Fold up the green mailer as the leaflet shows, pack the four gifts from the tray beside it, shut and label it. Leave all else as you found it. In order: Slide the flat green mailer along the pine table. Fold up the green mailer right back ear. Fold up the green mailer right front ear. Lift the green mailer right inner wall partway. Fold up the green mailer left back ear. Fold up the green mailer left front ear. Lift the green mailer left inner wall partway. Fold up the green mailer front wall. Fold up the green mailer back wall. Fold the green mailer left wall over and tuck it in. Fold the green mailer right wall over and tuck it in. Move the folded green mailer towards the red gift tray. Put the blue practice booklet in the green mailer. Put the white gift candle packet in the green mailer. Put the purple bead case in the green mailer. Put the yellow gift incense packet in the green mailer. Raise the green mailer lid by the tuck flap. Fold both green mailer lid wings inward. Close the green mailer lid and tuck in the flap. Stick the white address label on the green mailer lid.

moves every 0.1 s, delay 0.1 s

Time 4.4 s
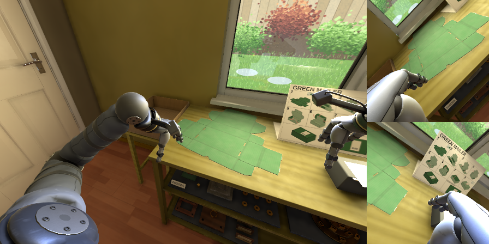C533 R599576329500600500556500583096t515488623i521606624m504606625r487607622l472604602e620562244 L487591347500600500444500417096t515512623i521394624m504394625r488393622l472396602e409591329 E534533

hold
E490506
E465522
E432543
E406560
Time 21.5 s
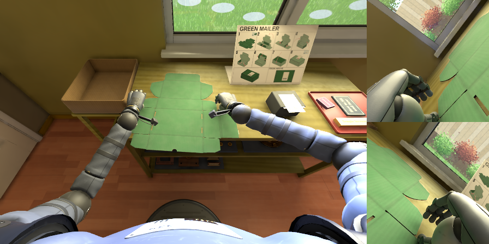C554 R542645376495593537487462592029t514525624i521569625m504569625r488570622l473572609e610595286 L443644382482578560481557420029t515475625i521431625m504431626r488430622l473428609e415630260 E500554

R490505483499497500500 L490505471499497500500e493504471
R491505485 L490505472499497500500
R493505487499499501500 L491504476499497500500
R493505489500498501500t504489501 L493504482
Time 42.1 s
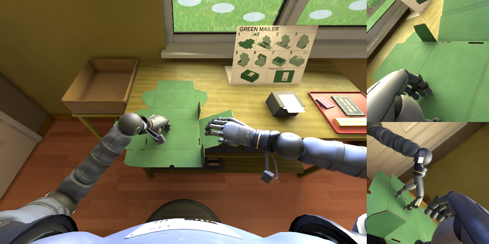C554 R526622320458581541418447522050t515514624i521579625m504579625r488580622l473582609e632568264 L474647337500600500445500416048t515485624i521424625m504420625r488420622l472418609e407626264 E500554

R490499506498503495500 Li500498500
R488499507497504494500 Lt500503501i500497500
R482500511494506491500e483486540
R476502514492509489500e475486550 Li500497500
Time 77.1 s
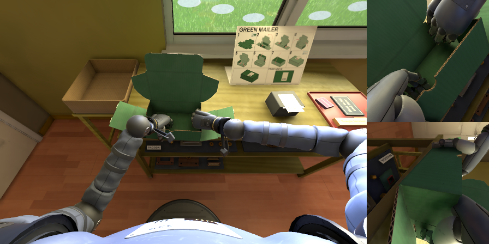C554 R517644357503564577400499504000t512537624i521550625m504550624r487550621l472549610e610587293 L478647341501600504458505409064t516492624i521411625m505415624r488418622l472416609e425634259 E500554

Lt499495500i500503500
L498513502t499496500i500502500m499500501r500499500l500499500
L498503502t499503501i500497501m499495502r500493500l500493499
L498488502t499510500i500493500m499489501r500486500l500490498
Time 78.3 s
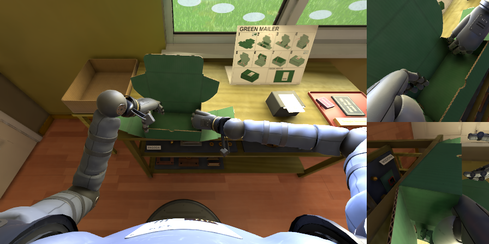C554 R517644356502565576400499504000t512537624i521550625m504550624r487550621l473549610e610586292 L463623340504600503446504416088t515505624i521402625m504402625r488402622l472402606e415628267 E500554

L451500503504513496500e469493479
L452500503504513496500e473492482
L452501502504513497500e474491485
L453501502503513497500e477490488
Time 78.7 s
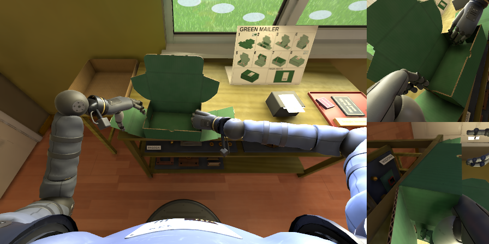C554 R517644356502565576400499504000t512537624i521550625m504550624r487550621l473549610e610586292 L445623340509599508433512427088t515505624i521402625m504402625r488402622l472402606e404625261 E500554

L455500502503512497500e480489493
L463500502503510497500
L474501502502507498500
L485501503501504499500
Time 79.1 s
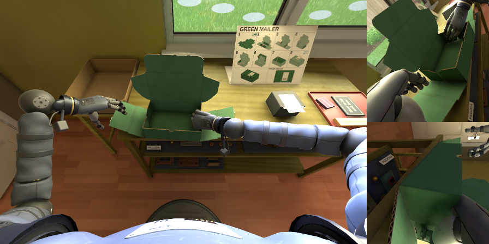C554 R517644356502565576400499504000t512537624i521550625m504550624r487550621l473549610e610586292 L424622340517598512421521442088t515505624i521402625m504402625r488402622l472402606e395620257 E500554

L494501502
hold
hold
hold
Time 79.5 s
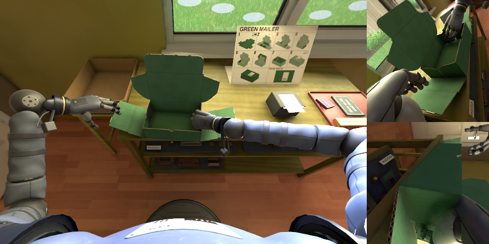C554 R517644356502565576400499504000t512537624i521550625m504550624r487550621l473549610e610586292 L421622340518598512420521444088t515505624i521402625m504402625r488402622l472402606e394620257 E500554

hold
hold
L502502502
hold
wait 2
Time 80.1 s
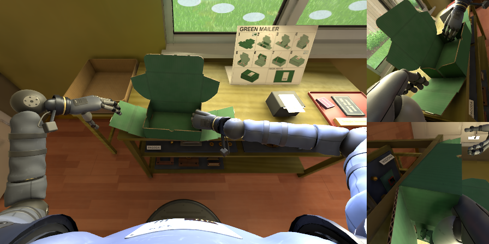C554 R517644356502565576400499504000t512537624i521550625m504550624r487550621l473549610e610586292 L422622340518598512420521444088t515505624i521402625m504402625r488402622l472402606e394620257 E500554

L494503503501501498500
L486505503503501496500
L474509499505499493500
L464512495507498489500
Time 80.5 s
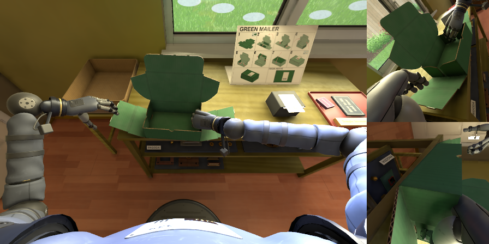C554 R517644356502565576400499504000t512537624i521550625m504550624r487550621l473549610e610586292 L415624340524596516421529445088t515505624i521402625m504402625r488402622l472402606e394621254 E500554

L459515493508498487500
L460517493508499488500
L472523495508499490500
L485529497506498492500
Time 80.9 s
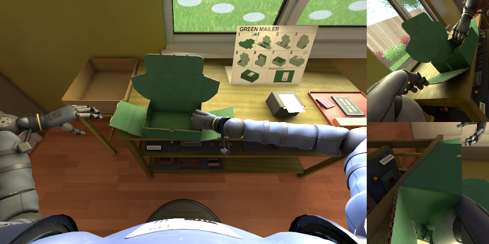C554 R517644356502565576400499504000t512537624i521550625m504550624r487550621l473549610e610586292 L400631337540587529430550449088t515505624i521402625m504402625r488402622l472402606e396623247 E500554

L497535499505498493500
L504538501504498494500
L510533501503498495500
L515523501502499497500
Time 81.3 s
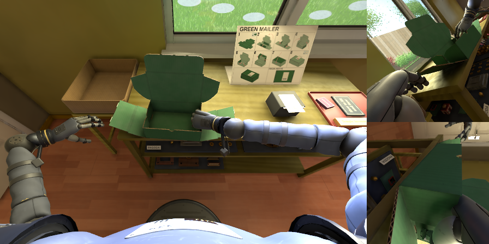C554 R517644356502565576400499504000t512537624i521550625m504550624r487550621l473549610e610586292 L401646336548580537437560451088t515505624i521402625m504402625r488402622l472402606e403627245 E500554

L523511500
L530501500500500500500e520509493
L529491501500502500500
L525483504500505499500
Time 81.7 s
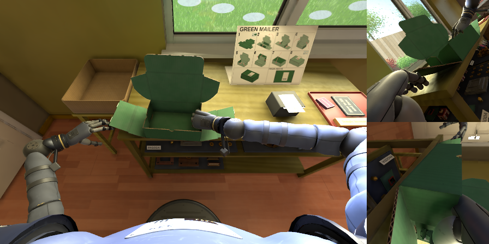C554 R517644356502565576400499504000t512537624i521550625m504550624r487550621l473549610e610586292 L412647336549579537437562452088t515505624i521402625m504402625r488402622l472402606e410631243 E500554

L522479507500507499500
L521477510501509498500
L520479514502511497500
L521483519502513495500
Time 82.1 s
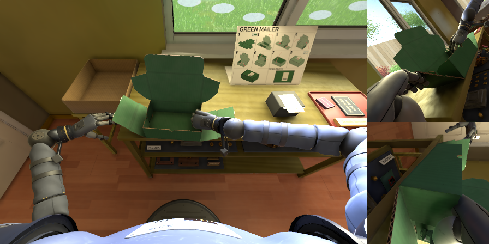C554 R517644356502565576400499504000t512537624i521550625m504550624r487550621l473549610e610586292 L422637340556577532433564462088t515505624i521402625m504402625r488402622l472402606e409630250 E500554

L520487523502515494500
L520491525502516493500
L522493524502516492500
L524494521502515492500
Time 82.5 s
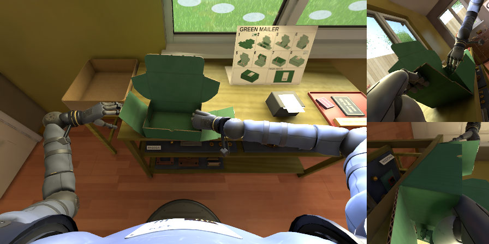C554 R517644356502565576400499504000t512537624i521550625m504550624r487550621l473549610e610586292 L432632349570569519434573481087t515505624i521403626m504402625r488402622l472402606e410626268 E500554

L527495518502514492500
L529497515502513492500i500498500e509489530
L527499511501511494500e505490521
L523502508500508497500e506494515
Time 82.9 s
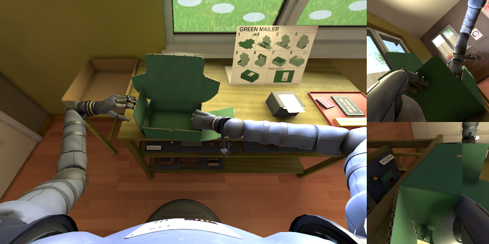C554 R517644356502565576400499504000t513537624i521550625m504550624r487549621l473549610e610586292 L444629354580560505440580496088t515505624i521402626m504402625r488402622l472402606e413620281 E500554

L522503506500505499500e509498510
L523504505500504499500i499499499
L523504504499504500500
L523505504499504501500
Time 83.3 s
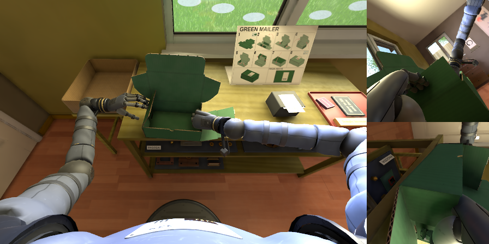C554 R517644356502565576400499504000t513537624i521550626m504550624r488549621l473549610e610586292 L454630355581558499442581501088t515505624i521401625m504403625r488402622l472402606e417620285 E500554

L522506504500503501500
L519505503500502500500i501501500
L511503502m499499501
L503502502499501501500
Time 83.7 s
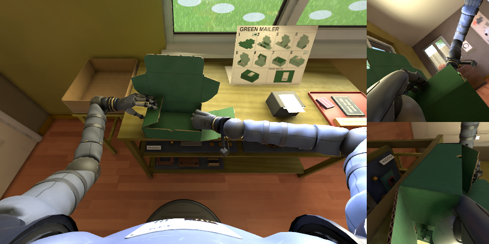C554 R517644356503565576400499504000t513537624i521550625m504550624r487549621l472549610e610586292 L461631356581558496442582503088t515505624i521402625m504401625r488402622l472402606e421620287 E500554

hold
L501502502
Rt505520492i499489495m500496498 L502502502500500502500t500494501i500506501m500503500r500504500l500504502
Rt506531485i498482491m501492496r501497499 L503504502501500507500i500507501m500504500
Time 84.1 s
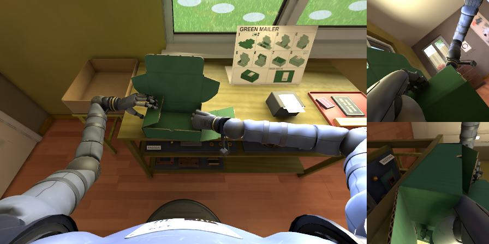C554 R517644356503565576400499504000t513537624i521550625m504550624r487549621l472549610e610586292 L461631356581559496441581503087t515504624i521403625m504401626r488402622l472403606e421619287 E500554

Rt508537480i497479489m501491495l501499499 L505506502501500513500t500494500m500504499r500504500l500504502
Rt508538479i497478489m501490495 L505507501500500516500t499501500i500506500m500505500r500504500l500504502
L505507501500500516500i500501500m500505500r500504500l500504502
Ri497477488 L504506502500500515500m500505500r500505500l500504501
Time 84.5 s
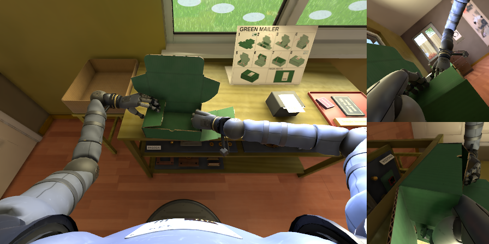C554 R517644356503565576400499504000t513538623i521550625m507550624r488549621l473549609e610586292 L462633356568573496427568504080t515501624i521407625m504405625r488407622l472408608e420619286 E500554

L503506502501500514500t500491501i500504501m500502500l500501501
L503506502501500513500l500499500
L502507501500500513500
L502507502500500513500
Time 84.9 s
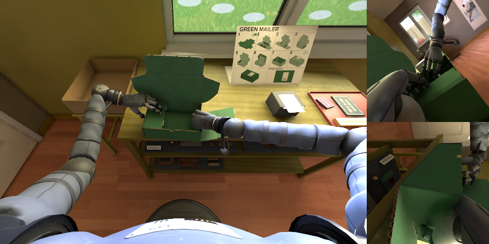C554 R517644356503565576400499504000t514538623i522550625m508549624r488549621l474549609e610586293 L462636356550587497413550505071t515494625i521409626m504408625r488411622l472410609e417619286 E500554

L502507502500500513500t500498500i500503500m500501500r500502500l500501500
L502509501501500515500i500503500
L502511501501500516500t500498500
L502511502500500517500t500498499i500503500m500501500r500501500l500499499
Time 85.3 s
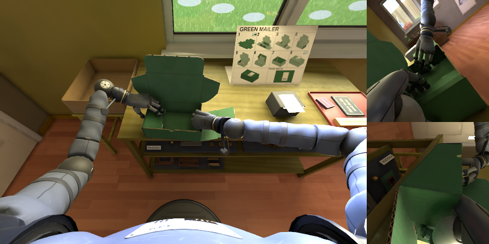C554 R517644356503565576400499504000t514538623i522550625m508549624r488549621l474549609e610586293 L462639356533595499406533505068t515493625i521411626m504409625r488413622l473414610e416618287 E500554

L502511502500500518500m500501500r500501500
L502511502501500518500t500498499i500503500m500502500r500502500l499499499
L501510501501500517500t500496500i500505500m500504500r500504500l499500499
R504514502 L500508502501500513500t500496500i500506500m500505500r500505500l499501499
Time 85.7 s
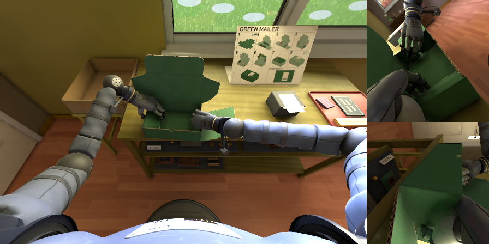C554 R517644356503565576400499504000t514538623i522550625m508549624r488549621l474549609e610586293 L462643356503600500400503505063t515490625i521414626m504411625r488415622l473417611e415616289 E500554

R504513502 L499506502500500508500t500495500i500506500m500505500r500505500l499501498
R504512502 L498504502500500502500t500495500i500506500m500505500r500501500l499501498
R504511502 L497501501501500497500t500493499i500506500m500505500r500501500l499502498
R504510502 L496500500505500494500t500492499i500507499m500505500r500501500l500502499
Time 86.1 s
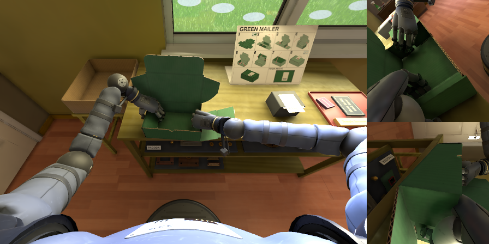C554 R517644356503565576400499504000t514538623i522550625m508549624r488549621l474549609e610586292 L461644356499600501400499505051t515483624i521418626m504417625r488418622l473420609e415615289 E500554

R503509502 L495498500510500494500t500492499i500509499m500505500l500503500
R503509502 L494497499513500494500t500492499i500510499m500506500r500502500l500504500
L495498498513501493500m500505499l500505500
L495499498513502493500t500495499i499508499m500505499l500505500
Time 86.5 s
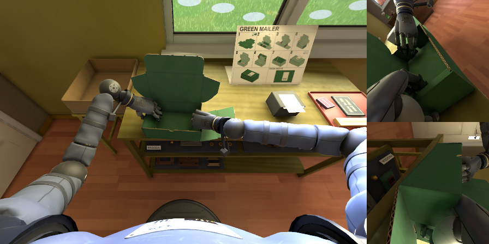C554 R517644356503565576400499504000t514538623i522550625m508550625r488549621l473549609e610586292 L459643356509598518400508506035t515474623i521424625m504423625r488420622l473424609e411619280 E500554

L495499499513502492500t500495499i499509499m500505499r500502500l500505500
L495499499513502491500t500495499i500509499m500504500
L495500499513503492500t501495499i500509499m500504500r500502500l500503500
L496500499513502495500t501494499i500509499m500504500r500502500l500503500
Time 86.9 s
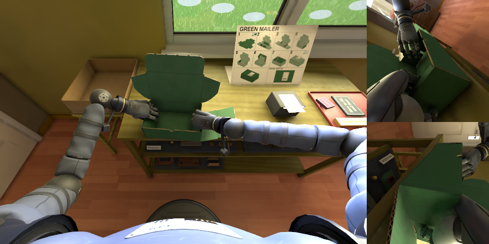C554 R517644356503565576400499504000t514538623i522550625m508550625r488549621l473549609e610586292 L458642355521590537402518513024t516468622i521430625m504429624r488422622l472429609e408623271 E500554

L498500499513501497500t501493499i500509499m500504500r500502500l500503500
L500500498514500499500t500493498i500509498m500504499r500502500l500503500
L500500498513500499500t500492498i500509498m500504500r500503500l500504500
L500500499507500499500t501491498i499509498m500504500
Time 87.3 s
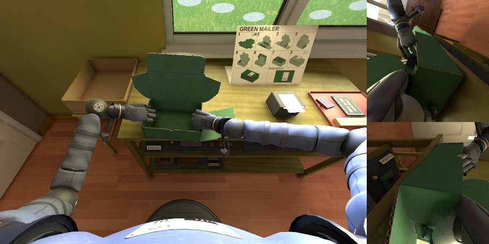C554 R517644356503564576400499504000t514538623i522550625m508549625r488549621l473549609e610586292 L457642355524580555403517517014t516464621i521436624m504434624r488424622l472433609e408626263 E500554

L501500501502500500500t501490497m500504500r500503499l500503500
L501500501t501488496i499508498m500504499r500503499l500503500
Lt501486495i500508498m500504499l500503500
Lt501486494m500504499r500502500
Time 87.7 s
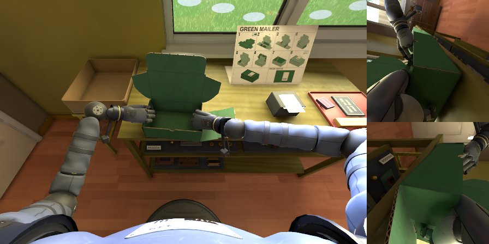C554 R517644356502564576400499504000t514538623i522550625m508549625r488549621l473549609e610586292 L457641355523579556403517517006t516461621i521441624m504438623r488428621l472437609e408627262 E500554

Lt502484494r500502500
Lt502483493i500507498m500503500l501502499
Lt502482493i499508498r500502500
Lt502480492i499510497m500504499r500502500
Lt502479490i499511496m501505498r500502500l500501500
Lt502477490i500512496m501506498r500502500
Lt503476489r500502500
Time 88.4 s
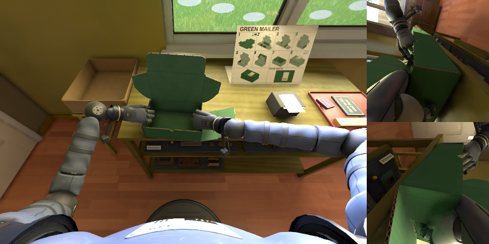C554 R517644356503564576400499504000t514538623i522550625m508549625r488549621l473549609e611586292 L457641355523579556403516517004t516460622i521442625m505441624r488432621l472437609e408627262 E500554

L502501501t503475488i499513495m500506498r500502500l500502500
L501506501501501499500t503474487i499514494m500507497r500503500
L501510501502501498500l500503499
L501511500502501498500r500502500
L501513500i498513495r500502500
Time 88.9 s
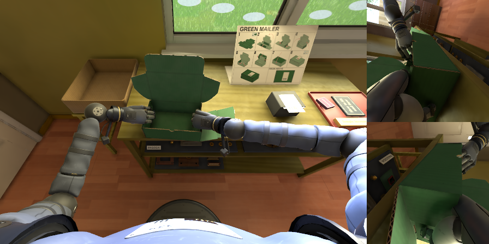C554 R517644356503565576400499504000t514538623i522550625m508549625r488549621l473549609e610586292 L457643355525578558403518518004t516460622i522442625m504441624r488435621l472437609e408627261 E500554

L501515500t502476488r500502500l501502500
L501518500501501500500t503477489i498515494m500506498r500502500
R503509502502500499500 L501520501t503477489r500502500
L501523501
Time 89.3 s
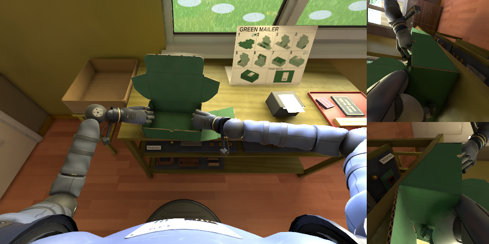C554 R517644356503564576400500504000t514538623i522550625m508550625r488549621l473549609e610586293 L457643356526577558403519518004t515460622i520442625m504441624r488437621l472437610e408627262 E500554

hold
L501523501t503478490r500502500
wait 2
R503508502t505534483i497480490m497491495l501498499 Lt504479491i501514495r500502499
R503507502t505531485i497482491m497492496 Lt503480491i501513495m500505498
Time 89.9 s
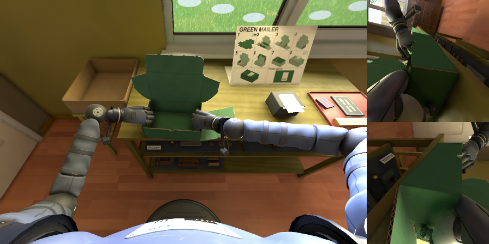C554 R517644357504564576400500504000t514538623i522550625m508550625r488549621l473549609e610586293 L456644356526578557403519518004t515460622i520442625m504441624r488439621l471437610e408627262 E500554

R502506502t504529487i498483492 L501524501t503481492
R502505502t504527487m498493496l501499499 L501525501i499512495
Rt504526488i498484493 L501526501t503482492
Rt505525489
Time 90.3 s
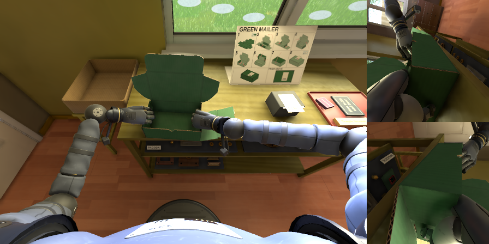C554 R517644356504565576400500505000t513538623i519550625m504550625r488550621l473549609e610586293 L456644356526578557403519518004t515460622i520442624m503441624r488439621l471437610e407627262 E500554

R502505503i500484493l501500500 L501527501i500512496
Rt505524490i500485493
Rr500497499
Rt504524490i497486494l499500500
